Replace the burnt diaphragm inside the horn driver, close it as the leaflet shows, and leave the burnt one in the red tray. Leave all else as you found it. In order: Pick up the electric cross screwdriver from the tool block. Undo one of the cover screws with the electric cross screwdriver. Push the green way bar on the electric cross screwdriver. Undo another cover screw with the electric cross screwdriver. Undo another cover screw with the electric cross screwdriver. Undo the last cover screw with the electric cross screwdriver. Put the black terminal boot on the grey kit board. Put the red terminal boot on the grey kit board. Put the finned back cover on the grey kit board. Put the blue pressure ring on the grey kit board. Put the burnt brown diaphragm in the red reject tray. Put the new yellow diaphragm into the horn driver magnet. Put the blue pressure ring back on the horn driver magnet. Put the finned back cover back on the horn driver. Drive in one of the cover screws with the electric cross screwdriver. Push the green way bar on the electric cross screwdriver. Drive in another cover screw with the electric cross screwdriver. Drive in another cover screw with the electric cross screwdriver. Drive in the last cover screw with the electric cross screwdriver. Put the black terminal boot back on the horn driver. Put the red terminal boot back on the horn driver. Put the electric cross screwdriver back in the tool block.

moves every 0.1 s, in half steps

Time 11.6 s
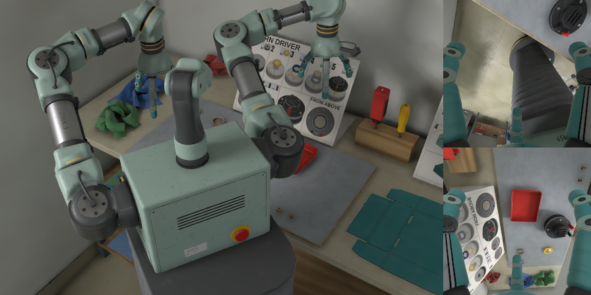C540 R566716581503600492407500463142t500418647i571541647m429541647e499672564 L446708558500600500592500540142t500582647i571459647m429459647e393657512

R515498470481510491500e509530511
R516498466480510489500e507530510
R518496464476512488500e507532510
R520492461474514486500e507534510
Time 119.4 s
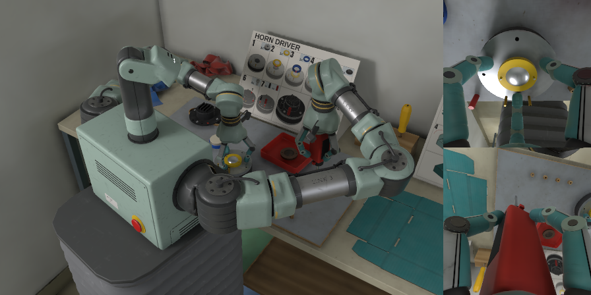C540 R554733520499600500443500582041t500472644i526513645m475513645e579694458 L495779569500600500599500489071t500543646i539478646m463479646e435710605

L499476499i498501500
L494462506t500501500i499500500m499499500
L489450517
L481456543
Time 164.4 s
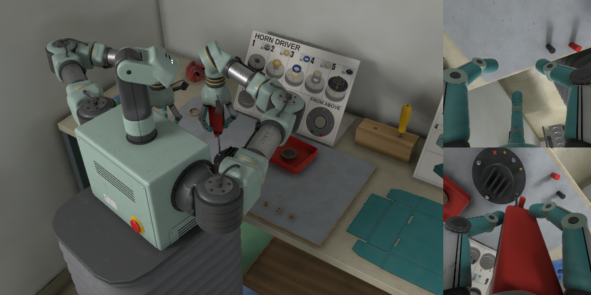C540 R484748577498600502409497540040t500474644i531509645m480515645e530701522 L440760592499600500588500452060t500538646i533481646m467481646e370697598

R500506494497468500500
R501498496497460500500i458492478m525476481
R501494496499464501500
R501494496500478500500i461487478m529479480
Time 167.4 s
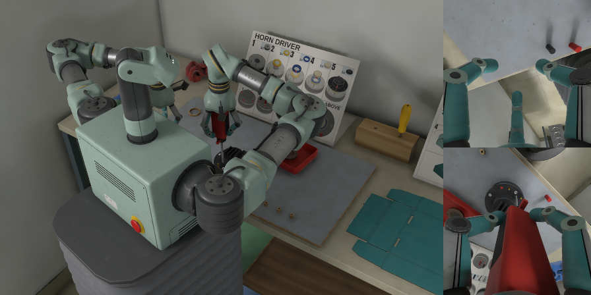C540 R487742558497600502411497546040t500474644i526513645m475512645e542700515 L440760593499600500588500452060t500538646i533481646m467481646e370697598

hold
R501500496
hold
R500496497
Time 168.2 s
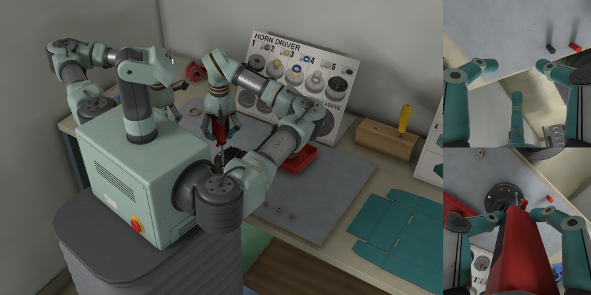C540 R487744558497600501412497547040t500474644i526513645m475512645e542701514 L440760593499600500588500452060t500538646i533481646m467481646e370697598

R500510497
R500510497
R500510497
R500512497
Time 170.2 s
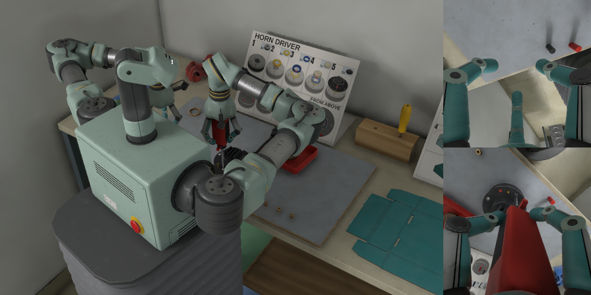C540 R487748558497600501412497547039t500474644i527512645m476512645e542704514 L440760592499600500588500452060t500538646i533481646m467481646e370697598

hold
hold
R500514497
hold
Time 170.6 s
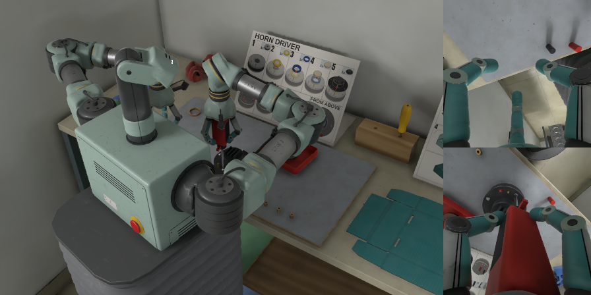C540 R487748558498600502412497547039t500474644i527512645m476513645e542704514 L440760592499600500588500452060t500538646i533481646m467481646e370697598

R500514497
hold
hold
hold
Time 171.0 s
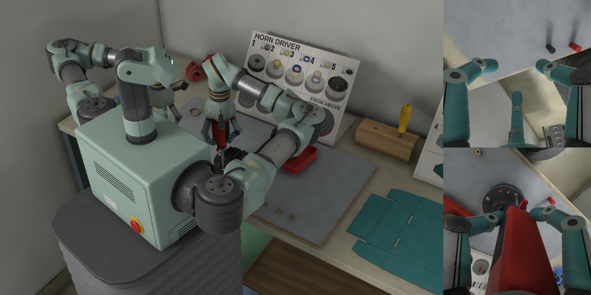C540 R487748558498600501412497547039t500474644i527512645m476513645e542704514 L440760592499600500588500452060t500538646i533481646m467481646e370697598

R500514494
hold
R501514496i465483479m532483479
R500512497
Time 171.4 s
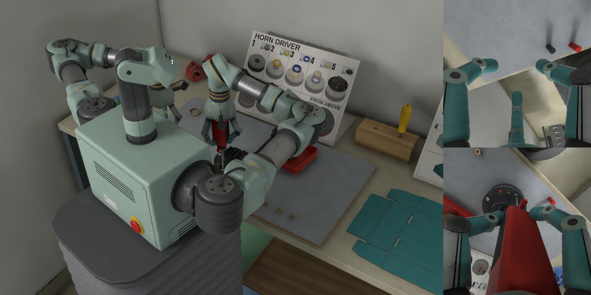C540 R487748558498600502411497546039t500474644i528512645m476513645e542704514 L440760592499600500588500452060t500538646i533481646m467481646e370697598

hold
hold
hold
Ri462487479m529481481
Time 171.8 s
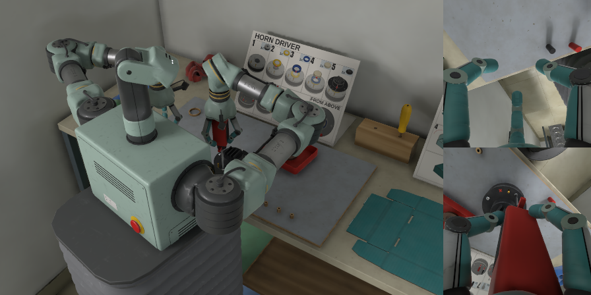C540 R487748559498600502411497545040t500474644i531508645m480515644e542704514 L440760593499600500588500452060t500538646i533481646m467481646e370697598

hold
Ri459490479m526478482
hold
Ri459491479m525477481
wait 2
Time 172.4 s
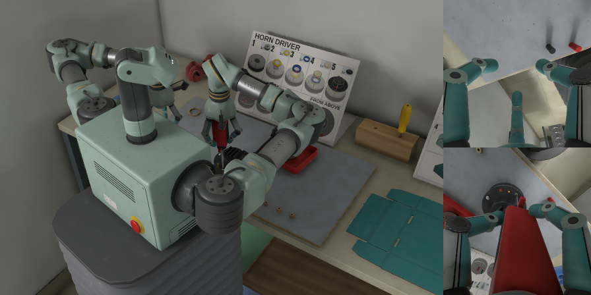C540 R487748558498600502410497545040t500474644i531509645m479515644e542704514 L440760592499600500588500452060t500538646i533481646m467481646e370697598

R500512494499490501500i458492479m525477481
R500510494499474501500
R500502494499460501500
R501496496499458501500
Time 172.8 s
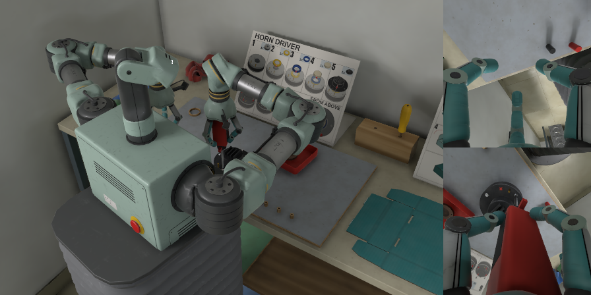C540 R487748558497600501404497529039t500474644i527513645m475512645e542703514 L440760592499600500588500452060t500538646i533481646m467481646e370697598

R500494497500470500500
Ri463486479m531481480
R500496497500496500500i466484479m534483479
hold
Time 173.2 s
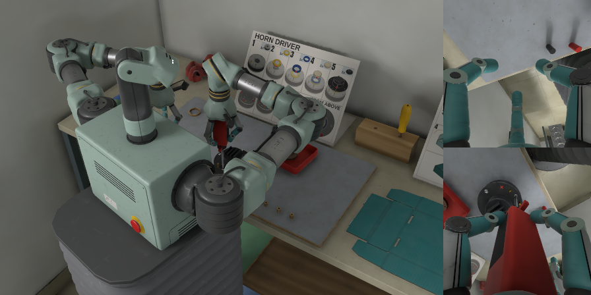C540 R487748558497600500402497519039t500474644i524515645m473509645e542701514 L440760593499600500588500452060t500538646i533481646m467481646e370697598

hold
Ri467483480m535485479
R500496497500494500500
R500496497500482500500i468482480m536486479
R500494497500478500500
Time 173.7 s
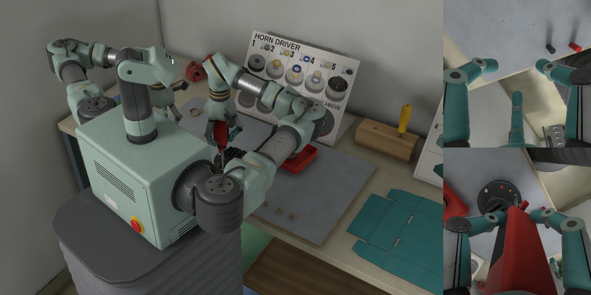C540 R487748558497600500401497516039t500474644i524514645m473510645e542701514 L440760593499600500588500452060t500538646i533481646m467481646e370697598

R500492497
R500488497503492500500i468481480m536486479
R500486497
R500478497
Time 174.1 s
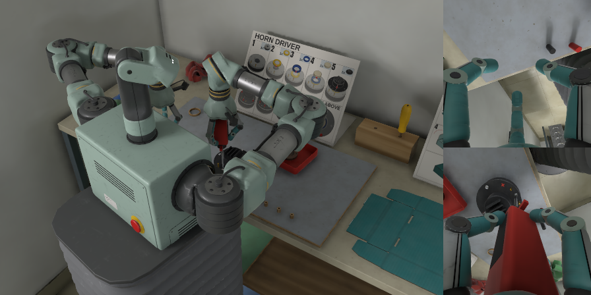C540 R487747558497600500400497508039t500474644i525513645m474511645e543700514 L440760593499600500588500452060t500538646i533481646m467481646e370697598

R501468496500500500500
R500450497500504500500
R501430499500510500500i468481479m536487479
R506412506500516500500
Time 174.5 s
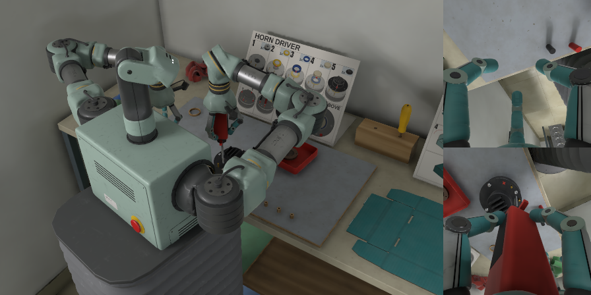C540 R487740558497600500401497510039t500474644i526513645m474511645e542695514 L440760593499600500588500452060t500538646i533481646m467481646e370697598

R512396514500520500500
R523398531500522500500
R539412551500524500500
R552448570500524500500
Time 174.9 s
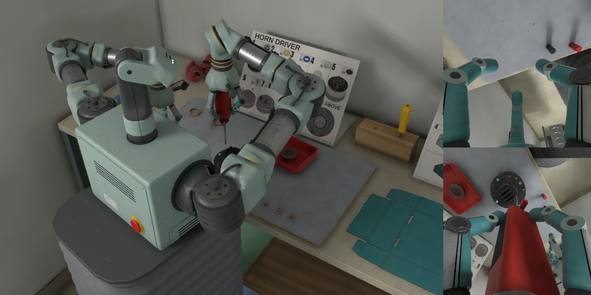C540 R491724564497600500403497523039t500474644i526512645m475512645e540682514 L440760593499600500588500452060t500538646i533481646m467481646e370697598

R560490579500524500500e473494516
R555534572500524500500e478530520
R544570556501524499500e488556516
R529588533501522499500
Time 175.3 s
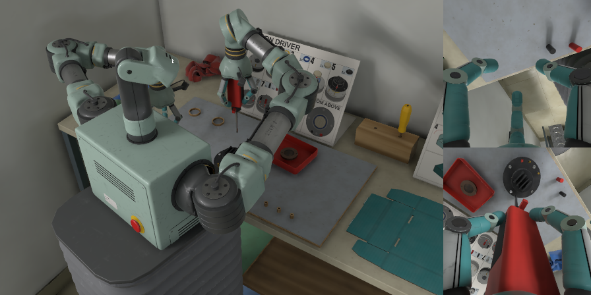C540 R500727577497600500407497537039t500474644i526512645m475512645e537684517 L440760593499600500588500452060t500538646i533481646m467481646e370697598

R516586515501520499500
R507568504501516499500i467481479m535487479
R501548499503512500500
R500530497
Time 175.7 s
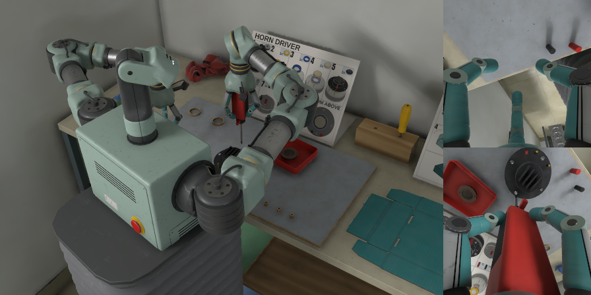C540 R502741579498600501411498546039t500474644i527512645m476513645e538694517 L440760593499600500588500452060t500538646i533481646m467481646e370697598

R500514497
hold
hold
hold
R500500497
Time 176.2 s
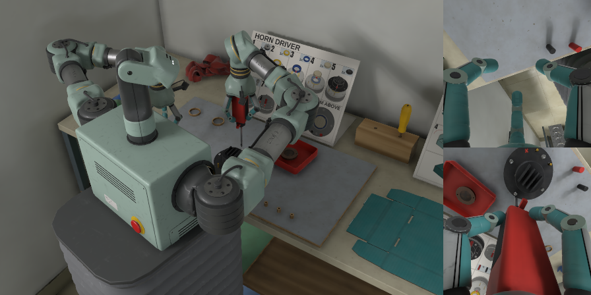C540 R502743579497600501412497547039t500474644i528511645m476513645e538696517 L440760593499600500588500452060t500538646i533481646m467481646e370697598

R500506497
R500510497
R500512497i465483479
R500512497
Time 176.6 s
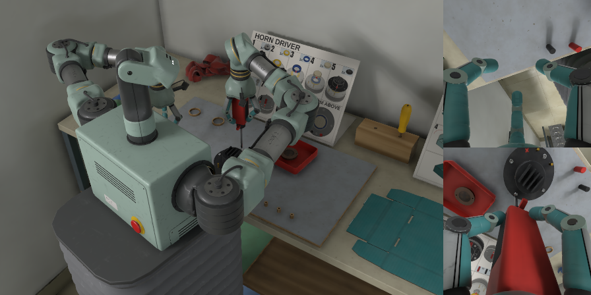C540 R503745579497600501412497547039t500474644i528511645m476513645e538697517 L440760593499600500588500452060t500538646i533481646m467481646e370697598

R501512496
R501510496
R501508496
R498510496
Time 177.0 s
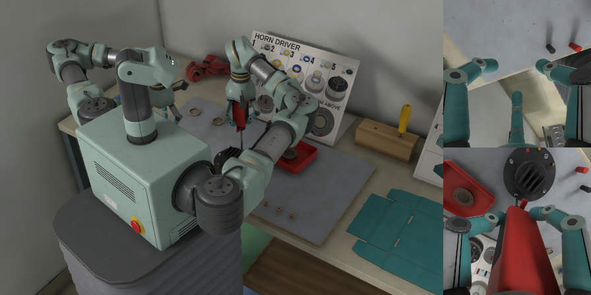C540 R503747579497600502412497547039t500474644i528511645m476513645e538698517 L440760592499600500588500452060t500538646i533481646m467481646e370697598

R500514497
hold
hold
R500514497
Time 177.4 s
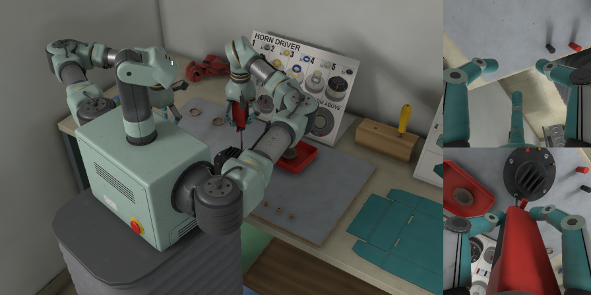C540 R503747579498600502412497547039t500474644i528511645m477513645e538698517 L440760592499600500588500452060t500538646i533481646m467481646e370697598

hold
hold
Ri464484479m533485480
R500514497
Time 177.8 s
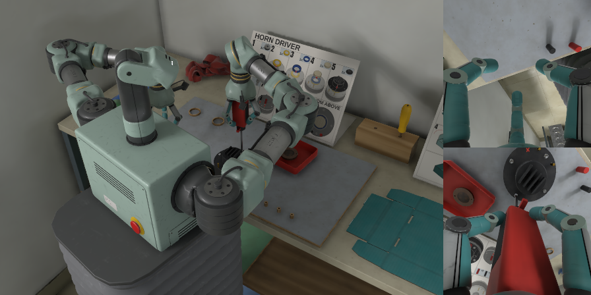C540 R503747579498600502412497547039t500474644i528511645m476513645e538698517 L440760592499600500588500452060t500538646i533481646m467481646e370697598

hold
R500514497
hold
hold
